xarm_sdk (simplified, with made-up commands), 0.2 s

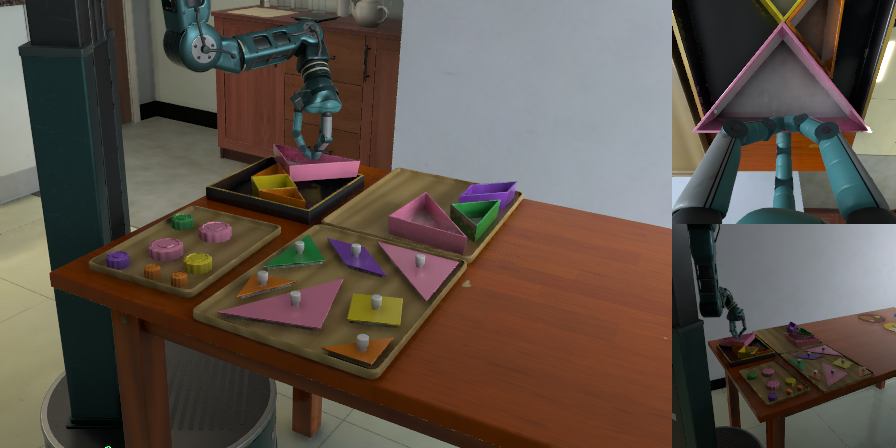R 341 86 58, -6 -8 -100, -49 87 -4, 0, tips 0 -7 149, 6 3 151, -9 5 152. Base. Camera 285 -1364 530, 7 91 -40, 100 -6 4
arm.set_servo_cartesian([341.4, 85.7, 58.4, -177.6, -5.2, -151.0])
arm.set_gripper_position(0)
arm.move_thumb(0.0, -7.0, 149.4)
arm.move_index(5.6, 3.2, 151.4)
arm.move_middle(-8.8, 5.1, 151.9)
base.move(0.0, 0.0, 0.0)

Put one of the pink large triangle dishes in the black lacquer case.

arm.set_servo_cartesian([341.4, 85.7, 53.3, -177.5, -5.2, -151.0])
arm.set_gripper_position(102)
arm.move_thumb(0.0, 8.4, 139.1)
arm.move_index(-19.3, -11.1, 130.6)
arm.move_middle(18.4, -10.5, 130.5)
base.move(0.1, 0.0, 0.0)
